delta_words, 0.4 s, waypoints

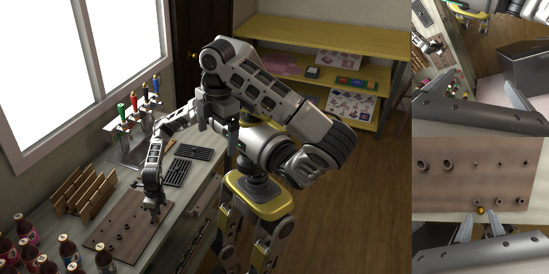R -218 1056 909, 0 100 0, 18 0 98, 34. L 20 481 651, 0 100 0, 57 0 -82, 110. Base. Camera 1124, -1 59 81, 100 1 0

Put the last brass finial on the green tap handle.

R right 1 down 30 cw 1 B500500500
